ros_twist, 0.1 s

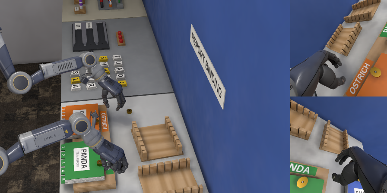R 559 -263 967, -4 1 -100, 96 -27 -4, 35, tips 15 22 124, 24 72 125, 6 71 126, -10 41 66, -21 39 59. L 587 136 955, -1 -1 -100, -89 45 1, 34, tips 15 -23 124, 23 -71 125, 6 -71 125, -10 -40 66, -21 -39 60. Base. Camera 520 -1451 2135, 11 81 -58, 99 -14 0

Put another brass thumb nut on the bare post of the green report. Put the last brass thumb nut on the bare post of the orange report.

right_twist: {linear: {x: 0.106, y: -0.224, z: -0.054}, angular: {x: 0.00, y: 0.00, z: 0.00}}
right_gripper: {position: 0.034}
right_thumb: {thumb_x: 0.000, thumb_y: 0.000, thumb_z: 0.000}
right_index: {index_x: 0.000, index_y: 0.000, index_z: 0.000}
right_middle: {middle_x: 0.000, middle_y: 0.000, middle_z: 0.000}
right_ring: {ring_x: 0.000, ring_y: 0.000, ring_z: 0.000}
right_little: {little_x: 0.000, little_y: 0.000, little_z: 0.000}
left_twist: {linear: {x: 0.188, y: 0.164, z: -0.078}, angular: {x: 0.01, y: 0.02, z: 0.42}}
left_gripper: {position: 0.034}
left_thumb: {thumb_x: 0.000, thumb_y: 0.000, thumb_z: 0.000}
left_index: {index_x: 0.000, index_y: 0.000, index_z: 0.000}
left_middle: {middle_x: 0.000, middle_y: 0.000, middle_z: 0.000}
left_ring: {ring_x: 0.000, ring_y: 0.000, ring_z: 0.000}
left_little: {little_x: 0.000, little_y: 0.000, little_z: 0.000}
cmd_vel: {linear: {x: 0.000, y: 0.000}, angular: {z: 0.00}}
